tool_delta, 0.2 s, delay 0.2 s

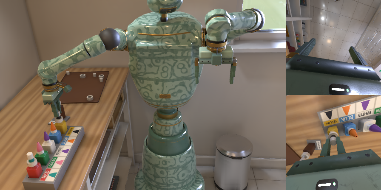R -431 716 1156, 0 100 -1, -13 -1 -99, 20. L 226 506 982, 0 100 0, 99 0 -12, 110. Base. Camera 1746, -3 49 87, 100 6 0

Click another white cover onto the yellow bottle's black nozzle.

R500500508500500500513 L500500500 B500500500
